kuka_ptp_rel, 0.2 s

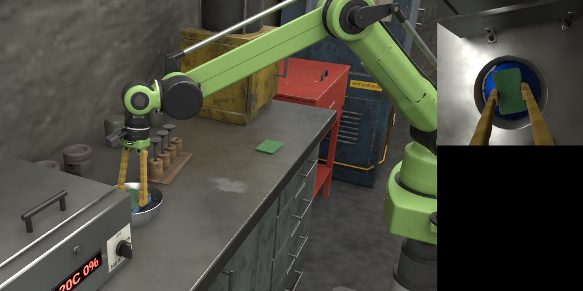R joints -41 47 114 7 83 -52, 718 624 39, -1 18 -98, 100 4 0, 48. Torso joints 197. Camera 88 1465 641, 39 -83 -40, -90 -44 3

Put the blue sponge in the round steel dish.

PTP_REL {A1 -0.01, A2 0.27, A3 0.40, A4 -0.01, A5 0.01, A6 0.01}
GRIP(47.0)
